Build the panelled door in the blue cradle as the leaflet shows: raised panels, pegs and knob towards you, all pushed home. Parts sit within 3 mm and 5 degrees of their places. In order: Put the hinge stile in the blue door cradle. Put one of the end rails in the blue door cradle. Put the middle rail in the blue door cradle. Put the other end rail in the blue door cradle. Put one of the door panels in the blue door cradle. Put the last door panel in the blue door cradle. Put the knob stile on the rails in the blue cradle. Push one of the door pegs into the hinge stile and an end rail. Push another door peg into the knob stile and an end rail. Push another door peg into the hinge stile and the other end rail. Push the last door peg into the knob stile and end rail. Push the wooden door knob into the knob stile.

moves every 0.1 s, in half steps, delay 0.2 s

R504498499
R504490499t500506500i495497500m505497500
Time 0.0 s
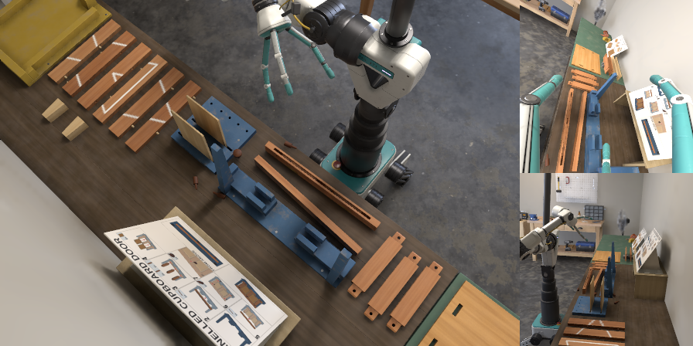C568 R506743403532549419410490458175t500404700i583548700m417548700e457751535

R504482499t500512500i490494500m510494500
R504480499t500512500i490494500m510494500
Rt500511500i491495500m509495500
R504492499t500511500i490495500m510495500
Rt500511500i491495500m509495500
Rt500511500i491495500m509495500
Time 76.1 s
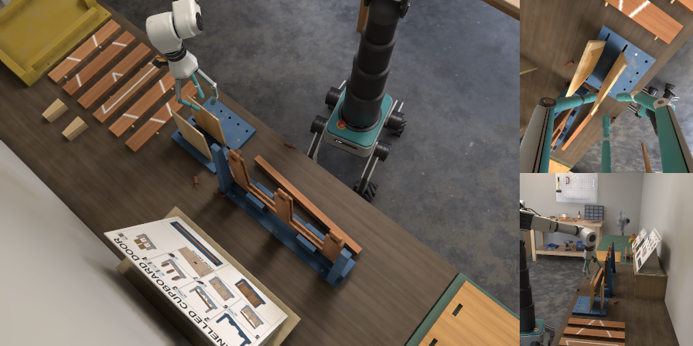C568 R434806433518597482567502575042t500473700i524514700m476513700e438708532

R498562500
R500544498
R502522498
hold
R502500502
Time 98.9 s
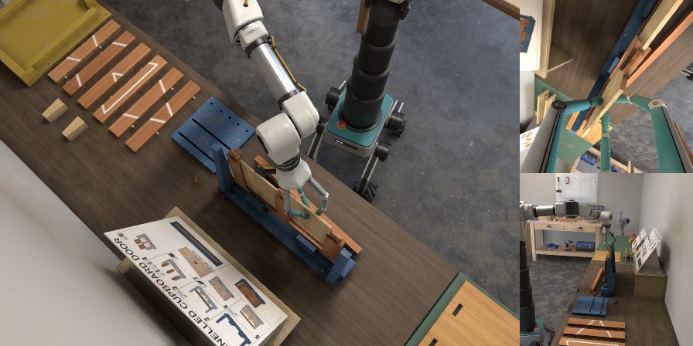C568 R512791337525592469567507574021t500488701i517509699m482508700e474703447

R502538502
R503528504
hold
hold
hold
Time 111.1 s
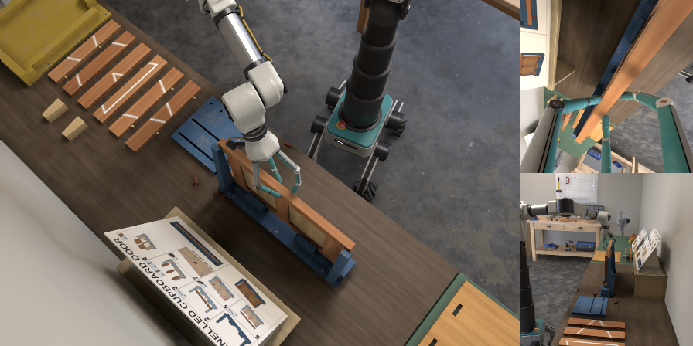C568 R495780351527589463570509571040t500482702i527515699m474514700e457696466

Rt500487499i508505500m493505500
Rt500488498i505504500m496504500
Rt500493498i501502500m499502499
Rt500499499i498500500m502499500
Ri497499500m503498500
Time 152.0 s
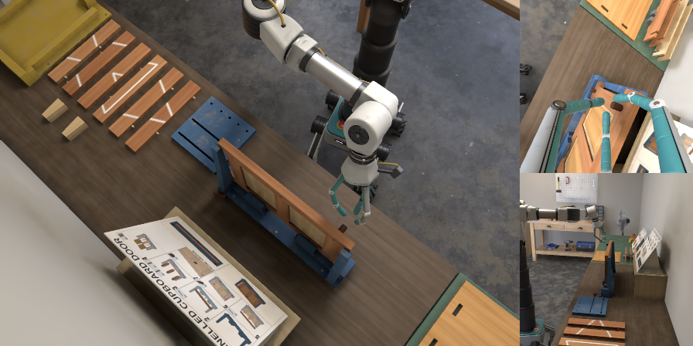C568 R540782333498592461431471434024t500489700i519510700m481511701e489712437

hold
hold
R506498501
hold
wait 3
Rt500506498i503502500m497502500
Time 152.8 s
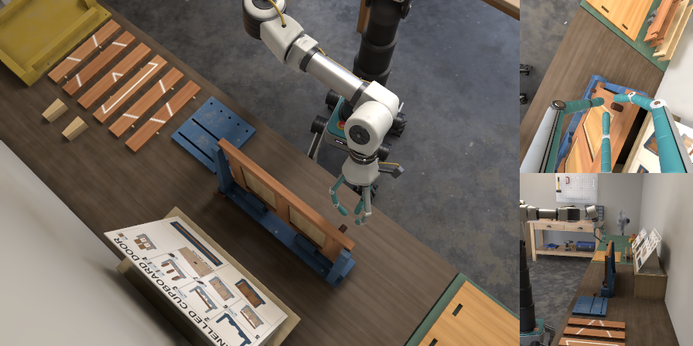C568 R540782333498592462431471434024t500489700i519511700m481511700e490712437

hold
Rt500506498m497502500
Rt500506498i501501500
Rt500506498
Rt500506498
Rt500506498
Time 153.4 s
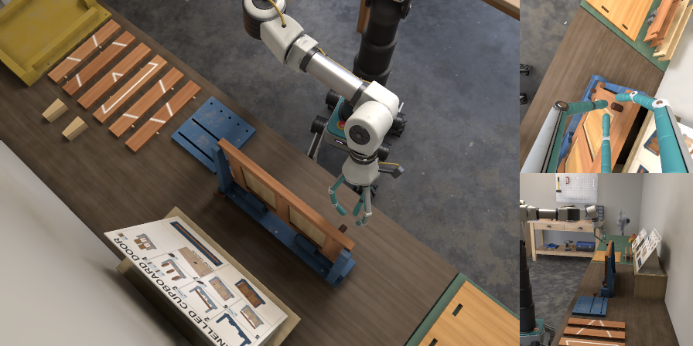C568 R540782333498592462431471434022t500499696i523513700m477513700e490712437

Rt500506498
Rt500506497
Rt500506497
Rt500506497
Rt500506497
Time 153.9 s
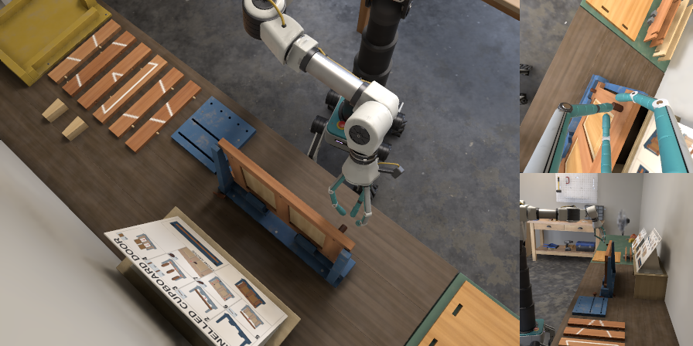C568 R540782333498592462431471434028t500509692i523513700m477513700e489712437

Rt500506497
Rt500506497
R519498519t500506497
R551498555t500506497
R563498567t500506497
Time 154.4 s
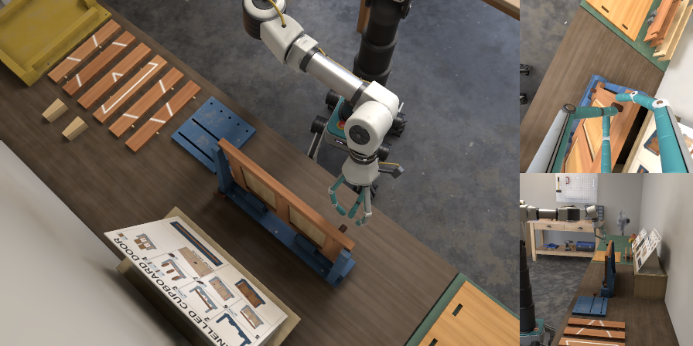C568 R540782333498592462431471434034t500518688i523513700m477513700e489712437

R547498551t500505497
R522498523t500504497
hold
Rt500502498
hold
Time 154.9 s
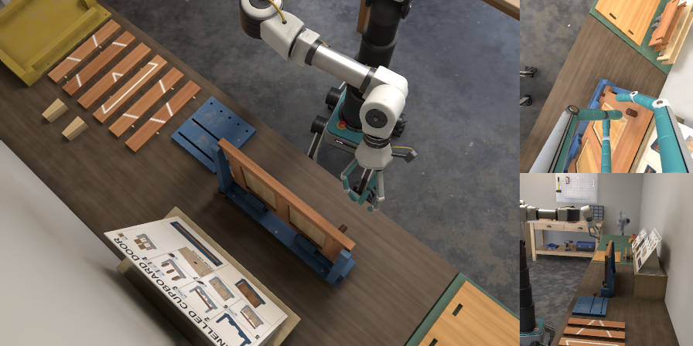C568 R549782342498592461431471434040t500527683i523513700m477513700e488712438

hold
B501492502
B503478507
B505463512
B506452515
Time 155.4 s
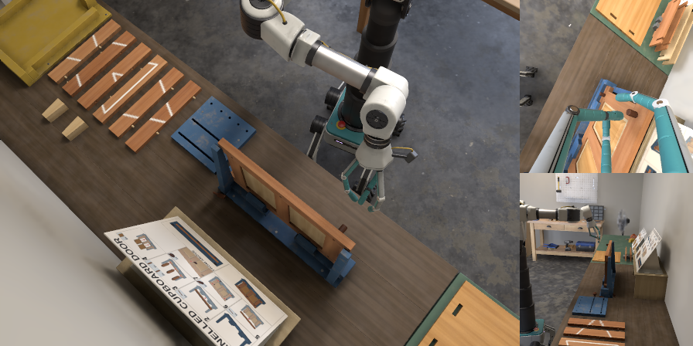C568 R549783342498592462431471433040t500528681i523513700m477513700e485712438

R480494511 B507445516
B508443517
B507447516
B506456514
B505468510
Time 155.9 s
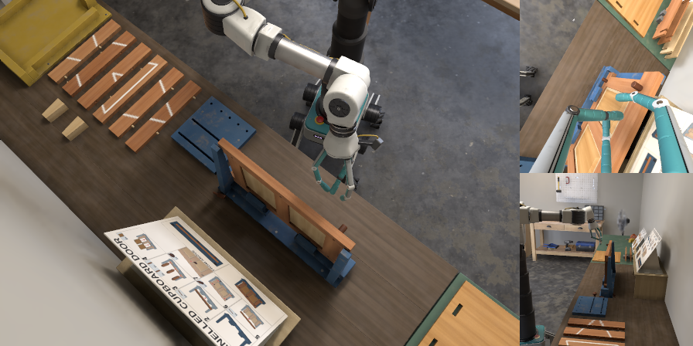C568 R529782351501592461435471430040t500528681i523513700m477513700e464712442

B503482506
hold
hold
hold
hold
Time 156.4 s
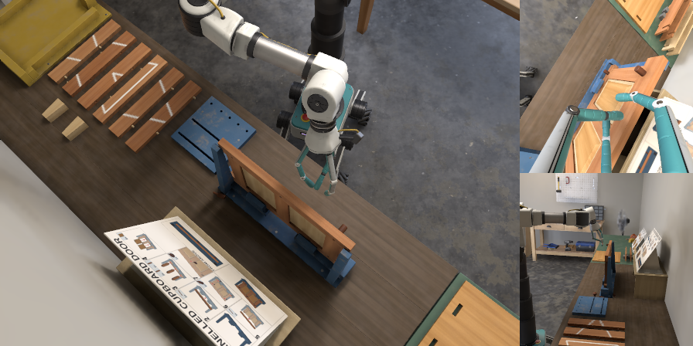C568 R522782353502592462437471428040t500528681i523513700m477513700e455712442

hold
hold
hold
hold
hold
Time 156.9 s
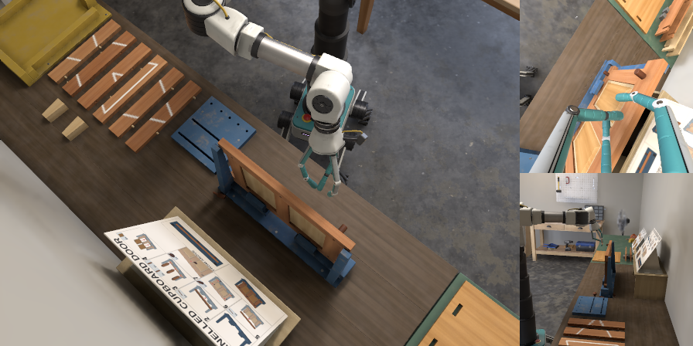C568 R523782353502592462437471428040t500528681i523513700m477513700e454712443

hold
hold
hold
hold
R502506502e500544502
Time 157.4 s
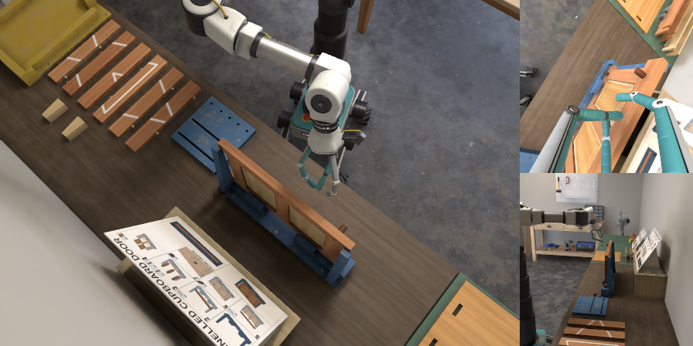C568 R523782353502592462437471428040t500528681i523513700m477513700e454712443

R502522502e505598503
R502544502e513644506
R502558502e522658509
R502554500e524638508
R502550502e526626508
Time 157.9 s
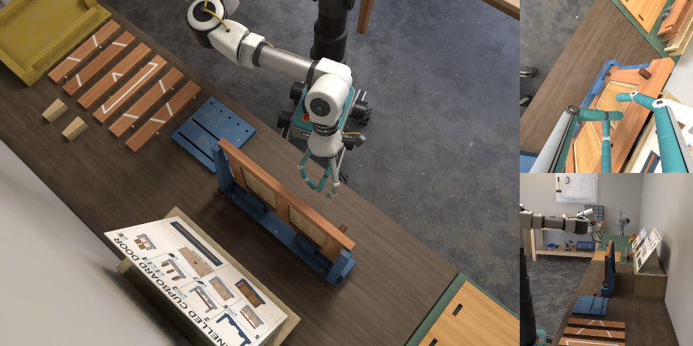C568 R523787353502592462437472428040t500528681i523513700m477513700e454725443

R502546502e532624507
R502540502e538624508
R502524502e544606507
Re533566505
hold
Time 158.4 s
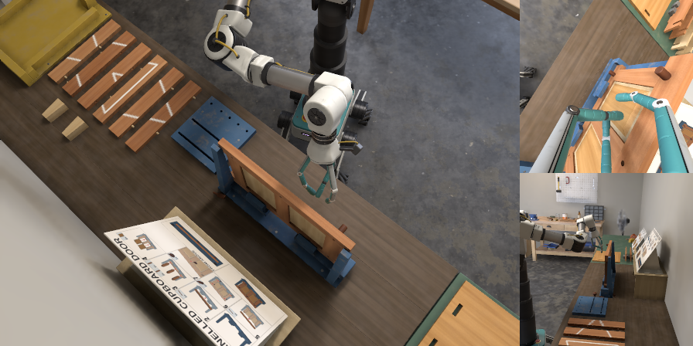C568 R523798353502592462437472428040t500528681i523513700m477513700e460754445

R502500502
hold
hold
hold
R490506524503492504500
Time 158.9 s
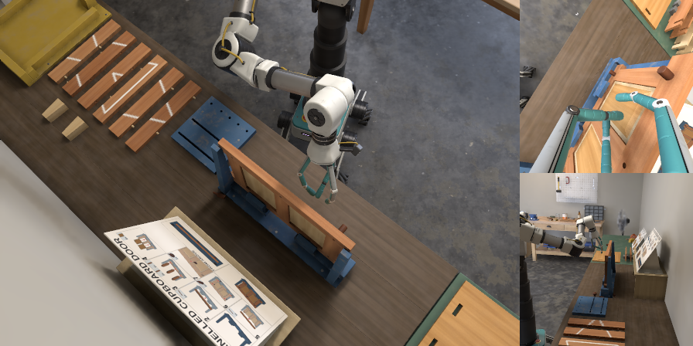C568 R523798353502592462437471428040t500528681i523513700m477513700e465763445

R474516551505484505500
R453528584507472509500
R440536607510464513500
R432542622510458513500
R431544626512456514500
R429546629512454512500e399518581
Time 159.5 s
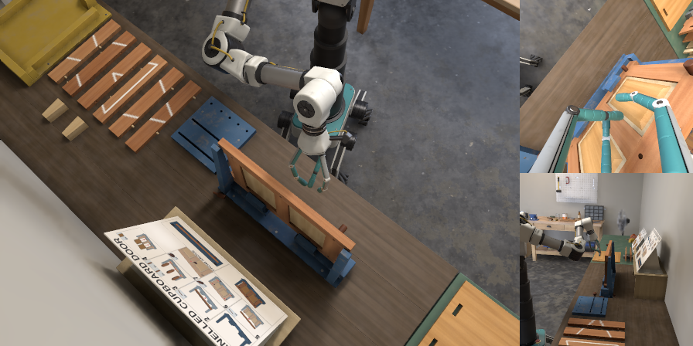C568 R514804367503594466452471417040t500528681i523513700m477513700e450769455

R431546626512454512500e402510584
R429546627514454510500
R429548625514454510500
R425546615512454510500
R421546604511456508500
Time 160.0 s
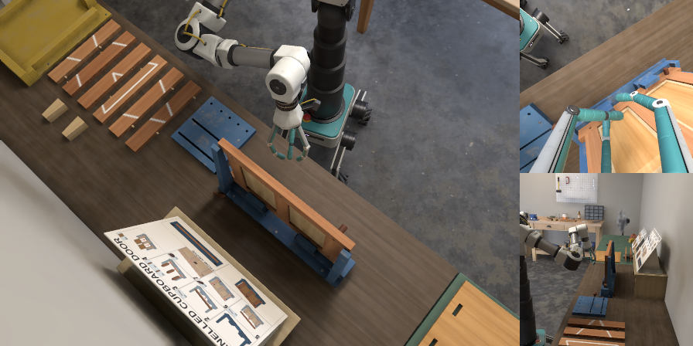C568 R500813392504596473481474405040t500528681i523513700m477513700e432772470

R416546582511456508500
R412546560511458506500
R406546535511460506500
R403546511509462505500
R399544486509464505500
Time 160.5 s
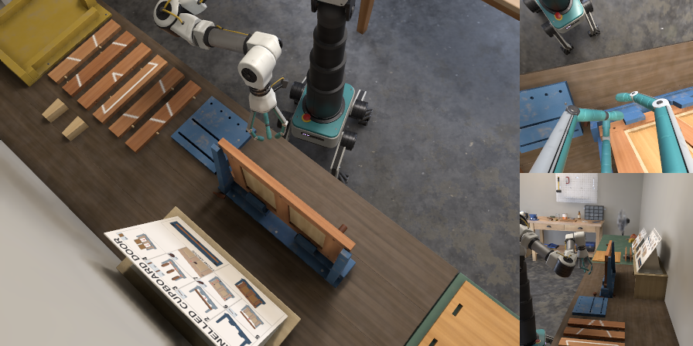C568 R481824414506598483518482403040t500528681i523513700m477513700e414770494

R393544462507466503500
R386544443507468503500
R382544432507468503500
R383548427507468503500
R394552432504472501500e512490464
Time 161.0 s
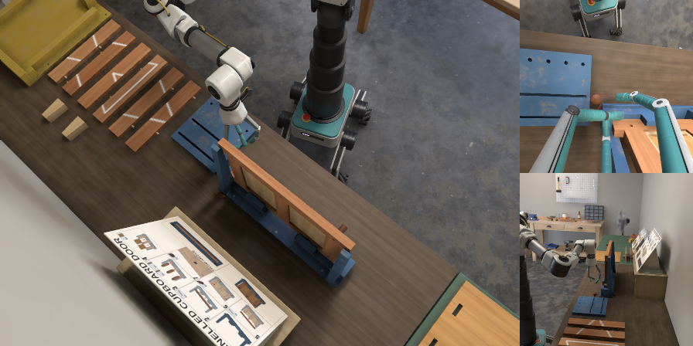C568 R460834411507599490541488409040t500528681i523513700m477513700e410766498

R428554453502480502500
R462550476
R489534494
R498516500
hold
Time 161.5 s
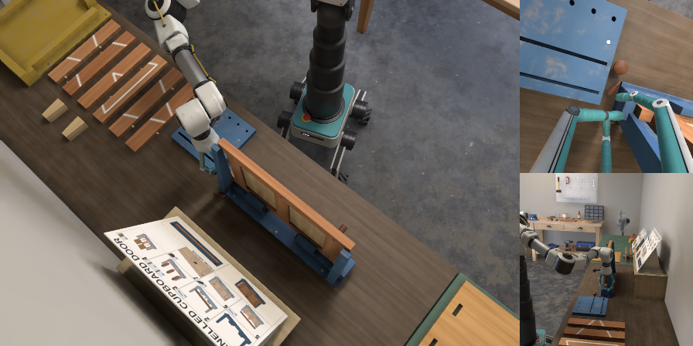C568 R440845399509600496556491418040t500528681i523513700m477513700e413765491

hold
hold
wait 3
R500496502
hold
hold
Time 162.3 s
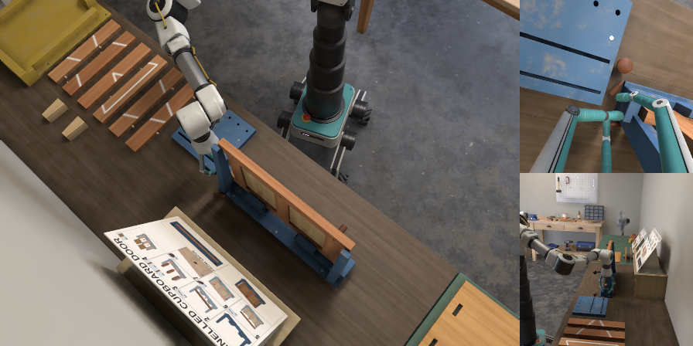C568 R439848398508600495557491418040t500528681i523513700m477513700e413766491

hold
R509512509502498500500
R519528515502496500500
R525544520504496499500
R525548520504496499500
R523546515
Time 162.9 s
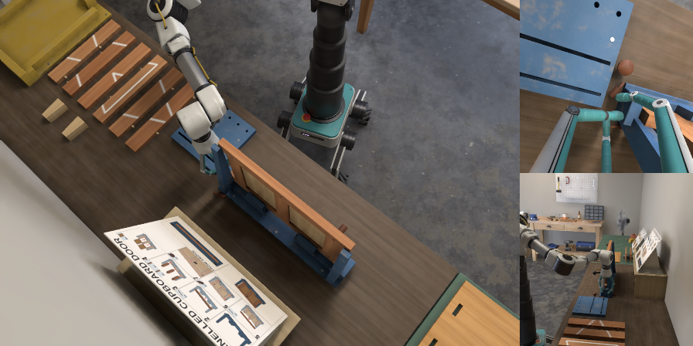C568 R440850400508600496557492418040t500528681i523513700m477513700e414767492

R515540508
R509528503
R505518503
R502508502
R502502502
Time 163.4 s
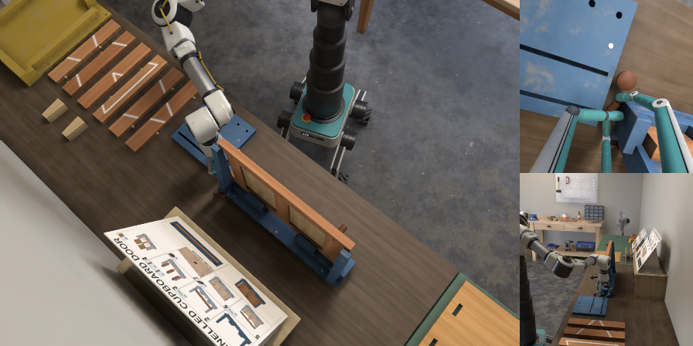C568 R444860402509600498559493419040t500528681i523513700m477513700e416771492

hold
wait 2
Ri497498501m503499501
hold
Ri497498501
Ri495497500m503498501
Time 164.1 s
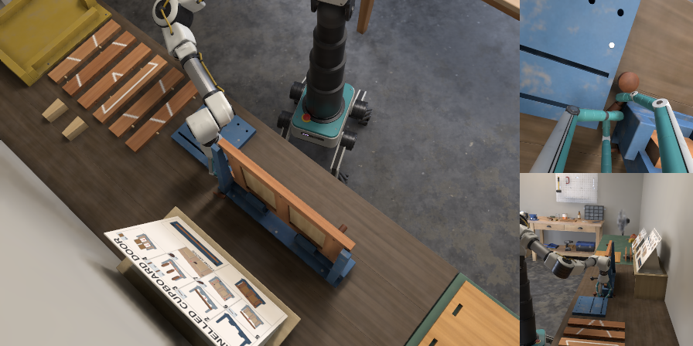C568 R444861402509600498559493419040t500528681i522513700m478513700e416772492

hold
Ri495497499m503497501
Ri494497499m504497500
Ri494498498m504497499
Ri495499499
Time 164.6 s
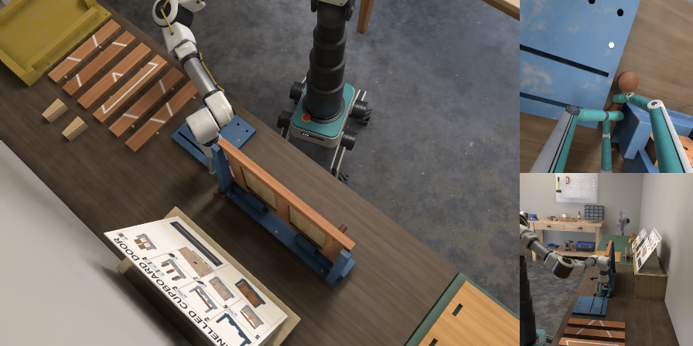C568 R444860402508600498559493419034t500528681i517509701m480511702e416772492

Ri496500499
Ri497501499
Rm503498500
hold
hold
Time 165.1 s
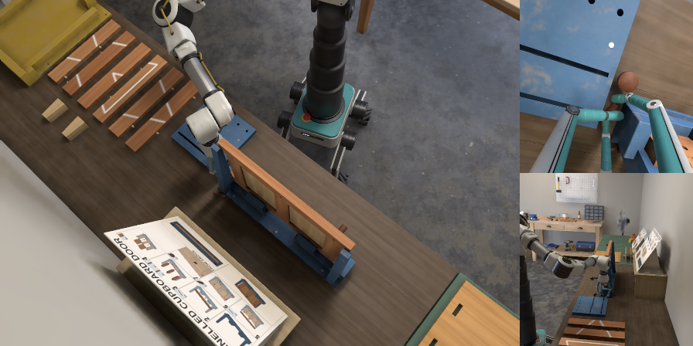C568 R444860402508600498559493419033t500528681i516508701m480511702e416772492

Rm502499500
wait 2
R497500496497492496500
R491502491493484493500
R477502481488480490500m501500500
R465502469486478488500i495499499m499502500
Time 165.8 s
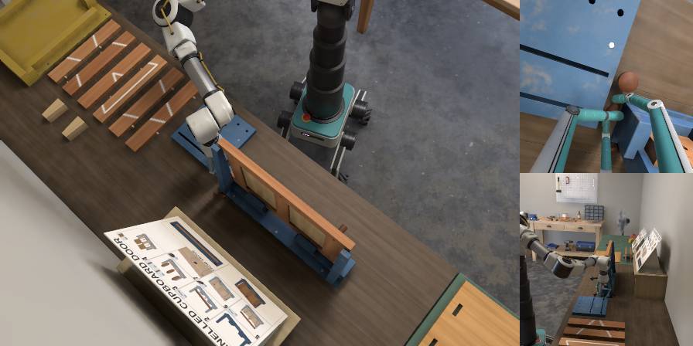C568 R444860402510599497561492421033t500528681i517509701m481510702e416771492

R453502459484484488500m498502501
R447502450486494488500i496498500m499500501
R444502456489510492500i498498500
R445500470493526495500
R445500484496540499500
